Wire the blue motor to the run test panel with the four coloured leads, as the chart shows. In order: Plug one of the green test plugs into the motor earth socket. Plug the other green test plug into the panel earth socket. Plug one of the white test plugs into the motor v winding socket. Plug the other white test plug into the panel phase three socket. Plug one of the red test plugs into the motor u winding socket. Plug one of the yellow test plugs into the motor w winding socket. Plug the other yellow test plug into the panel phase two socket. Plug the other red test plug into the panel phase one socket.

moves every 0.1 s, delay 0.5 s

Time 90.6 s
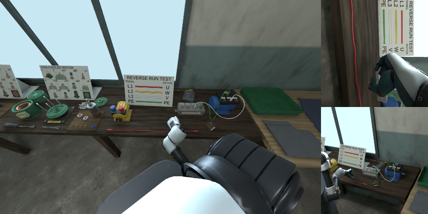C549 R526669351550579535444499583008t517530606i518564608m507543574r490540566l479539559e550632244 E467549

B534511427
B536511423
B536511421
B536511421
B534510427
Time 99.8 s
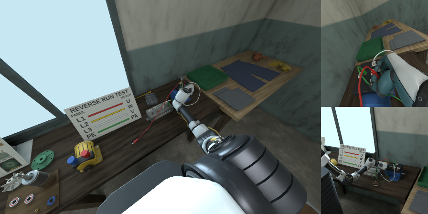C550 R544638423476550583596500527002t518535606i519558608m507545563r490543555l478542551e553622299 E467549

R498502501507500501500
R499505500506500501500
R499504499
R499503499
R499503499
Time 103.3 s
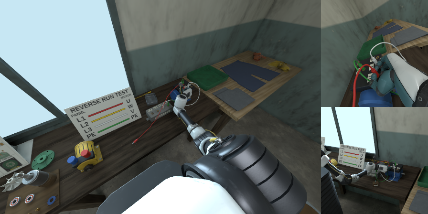C549 R543646424476543587596498528000t520538604i519559608m507545563r490543555l478542551e550623300 E467549

R501492500t500496501i500503499
R500488499
R500490499t500499499
Rt499500500i500501500m500499505r500499504l500498504
Rt498499501m500499506l500499503
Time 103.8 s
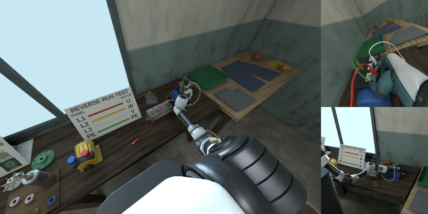C550 R544646423476544586596499528004t520534605i518561608m507545563r490543555l478542551e551623298 E467549

Rm500500506r500498507l501498506
Rm500500506r500499503
Rm500500505l500500503
Rm500499504r500500502l500500502
R500497498
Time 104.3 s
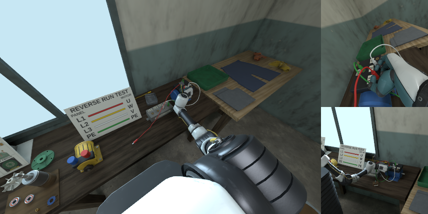C550 R544644423476544586596499527007t519532605i518564608m507544565r490542557l478541553e552623298 E467549

hold
R500497498r500500502l500500501
Rr500500502
hold
Rl501500501
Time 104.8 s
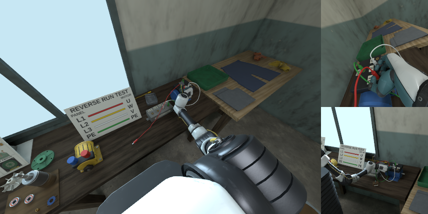C550 R544644423476544587596499528008t518531606i518564608m507543574r490541563l478539558e552623298 E467549

R501496497
R504491492
R509483486501501499500
R512476479500500497500
R513468477498498494500
R511461477494495490500
R507460482492493487500
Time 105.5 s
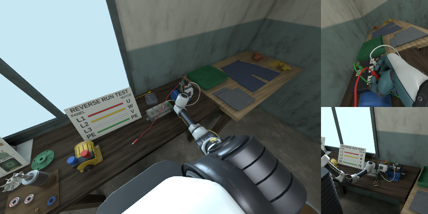C550 R545643422476544587596499528008t518531606i518564608m507543574r490541566l479539560e553623298 E467549

R503464488491492485500
R500471495490491484500
R499474499490491484500
R498477499490491484500
R497478498490491485500
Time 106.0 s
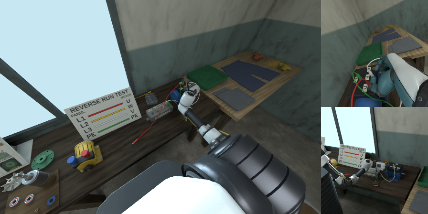C550 R550630413477550584595491531008t518531606i518564608m507543574r490541566l479539560e566620293 E467549

R493482495489491486500
R487487491488492487500
R484492489488494487500
R485495491488496485500
R489495495489497483500
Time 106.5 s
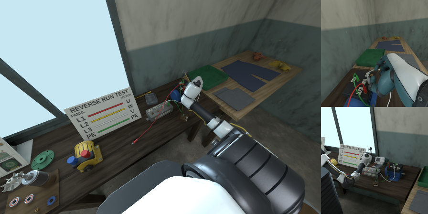C550 R551617410482570569583473549008t518531606i518564608m507543574r490541566l479539560e579609297 E467549

R492495498489497483500
R495495499490497484500
R497495499493498487500
R498496498495498492500
R499497498498499496500
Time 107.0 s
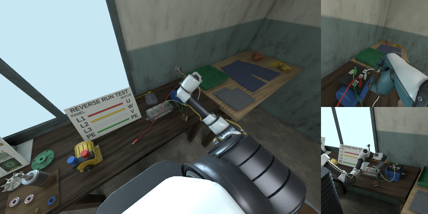C550 R546614406492584554571467562008t518531606i518564608m507543574r490541566l479539560e573611300 E467549

hold
hold
hold
B500498504
B501492514
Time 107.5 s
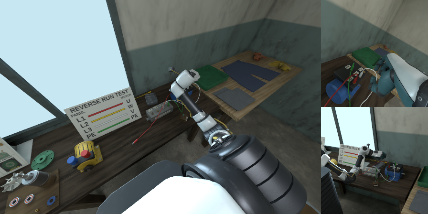C550 R545613405508590543561461569008t518531606i518564608m507543574r490541566l479539560e561616304 E467549

R500498500 B502484529
B503475544
B504468556
B506462566
B507459573
B507457576
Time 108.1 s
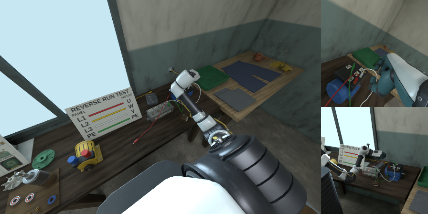C549 R545612405509590543560461569008t518531606i518564608m507543574r490541566l479539560e562616305 E467549

B507458576
B506461570
B506465563
B504472551
B503480537
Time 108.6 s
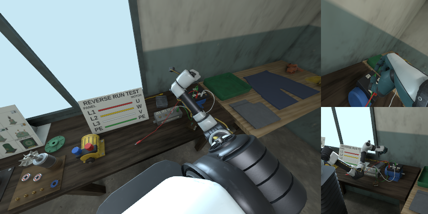C550 R546612406509590543561461569008t518531606i518564608m507543574r490541566l479539560e561615305 E467549

B501488522
hold
hold
hold
hold
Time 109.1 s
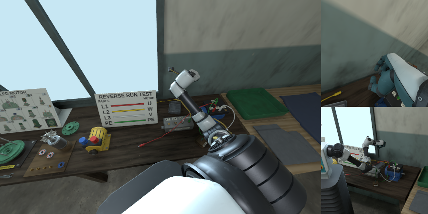C550 R544613405509590543561461569008t518531606i518564608m507543574r490541566l479539560e559616304 E467549

hold
hold
hold
hold
hold
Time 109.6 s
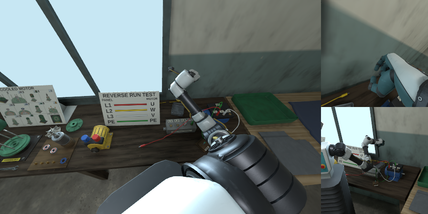C550 R545612405509590543560461569008t518531606i518564608m507543574r490541566l479539560e561616305 E467549

R499499499
R500505499e503505500
R500514499e503514501
R500524499e503523500
R499528499e503526500
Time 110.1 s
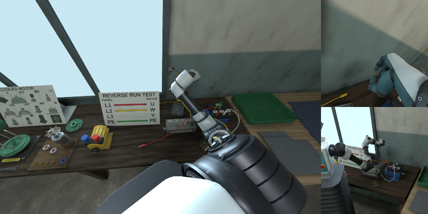C550 R545612405509590543561461569008t518531606i518564608m507543574r490541566l479539560e561615304 E467549

R499526499e504524500
R499522499e504522501
R499520499e504521502
R499519499e504520503
R499514499e505519505
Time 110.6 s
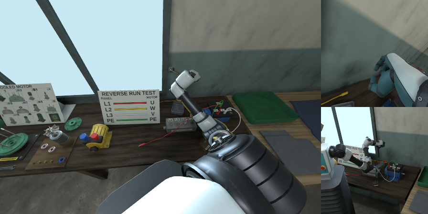C550 R546614405509590543561461569008t518531606i518564608m507543574r490541566l479539560e562617303 E467549

Re505510505
hold
hold
hold
hold
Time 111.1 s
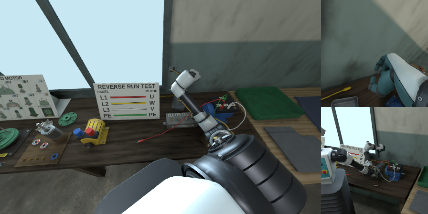C551 R547614403509590543561461569008t518531606i518564608m507543574r490541566l479539560e564615302 E467549

hold
R499500501496498500500
R498501504493495499500
R497500506489492499500
R495500507486490498500
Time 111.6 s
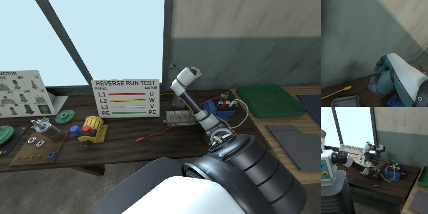C551 R547611402509590543561461569008t518531606i518564608m507543574r490541566l479539560e565614302 E467549

R495498508485488498500
R495497508485487498500
R496494507486488498500
R495491508486488498500
R495487509485489496500
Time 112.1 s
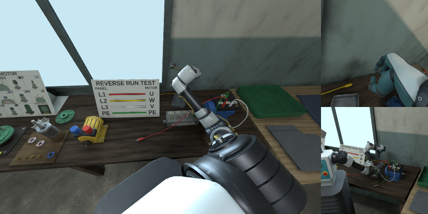C551 R547612403507594534555468577008t518531606i518564608m507543574r490541566l479539560e565611306 E467549

R495485511485490495500
R494490512486491492500
R493500511489492489500
R494516510492491486500
R497528509496490485500
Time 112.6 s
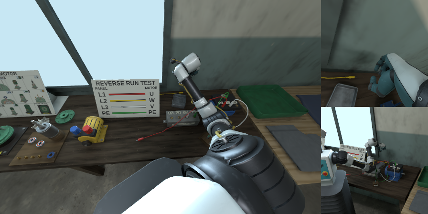C551 R545611407506599513538486591008t518531606i518564608m507543574r490541566l479539560e561607313 E467549

R500537508499489484500
R502541506501488484500
R502544504501488485500
R503546502501488485500
R502548502501488486500
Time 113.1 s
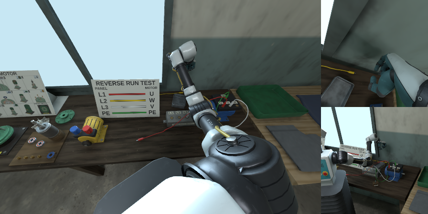C551 R543612412523597493521502598008t518531606i518564608m507543574r490541566l479539560e542602323 E467549

R501549501500488487500
R500542501500491491500
R499531501500494494500
R499516501
hold
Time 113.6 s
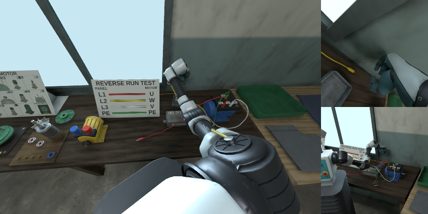C551 R545630416545589499504500600008t518531606i518564608m507543574r490541566l479539560e539609317 E467549

hold
hold
R500509501500501500500
R500520505500502500500
R499526508500502500500
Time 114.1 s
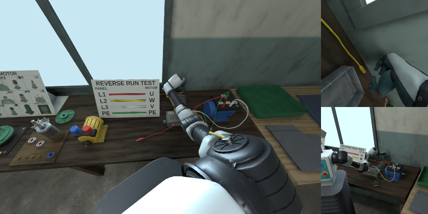C551 R545649417558582505490501600008t518531606i518564608m507543574r490541566l479539560e537614313 E467549

R498523509
R499519505
R499516501
R500509499
hold
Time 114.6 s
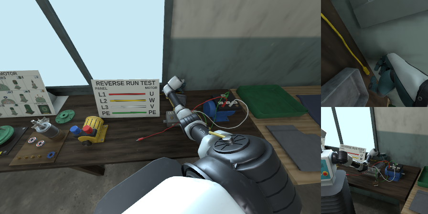C551 R545655419557582504492501600008t518531606i518564608m507543574r490541566l479539560e534612315 E467549

Rt500499501i499500501
Rt500504501i500496501
hold
Ri500495500
R500503496t501503500i501495500
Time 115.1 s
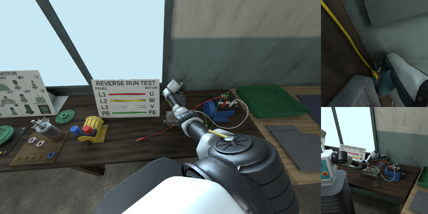C551 R545662422558582504493500600008t517531606i518563607m507543574r490541566l479539560e531610317 E467549

R500503496i501495500
Rt501500499i500498499
Rt501506496i501493496m500500498r500500498l500500498
Rt502511493i502488493m500500497r500500497
Rt502513493i503487493m500500497l501500497
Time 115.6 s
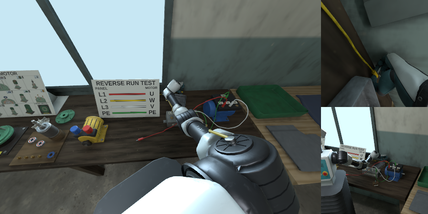C551 R545662422557582505492500600002t517534607i518560608m507543574r490541566l479539560e531610317 E467549

Rt502514493i503486493m500500497r500500497
Rm500500497r500500497l501500498
Rm500500497l500500498
Rm500500497r500500497l500500498
hold
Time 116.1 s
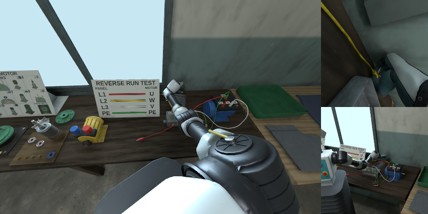C551 R545662422557582505493500600001t517535605i518559607m507543571r490541563l479539558e531610317 E467549

R501502497i503486493m500500497r500501497l500500498
R501499496
R502494496500501500500m500501498l500501498
R503484495500502501500i503486492m500501498r499501498
R502471494499503502500t502512494i503488493
R499456492497504507500t501507497i502492496m500501498r499501499l500501499
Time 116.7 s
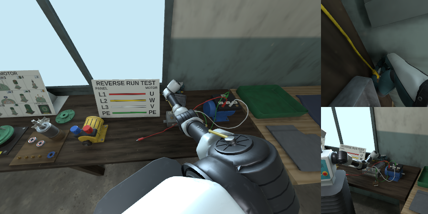C551 R545662422557582505492500600000t517535605i518558607m507543567r491540559l479540554e531610317 E467549

R495448489494505512500t500505498i499494497r500501499
R490447489492505515500t501505498i496493496m500501500l500501499
R486452489490504517500t502507497i499492495
R482454489489502518500t502509495i501490494
R482455489489500518500t502511494i502489493
